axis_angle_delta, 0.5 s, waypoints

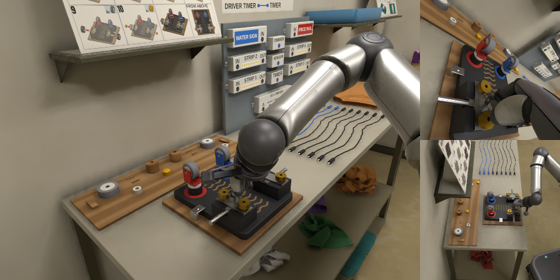R 409 -204 74, 0 0 -100, 54 -84 0, 0, tips 25 56 89, 16 42 102, 7 48 103, -9 36 47. Base. Camera 247 249 426, 40 -82 -40, -91 -42 -5

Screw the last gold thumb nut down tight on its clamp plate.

position: -0.8 0.2 0.2; rotation: -0.04 0.05 -1.00 12.1; thumb: -0.7 0.4 -0.1; index: 0.1 -1.3 -0.6; middle: -0.3 -1.7 -0.9; ring: 0.0 0.0 0.0
base: 0.0 0.0 0.0
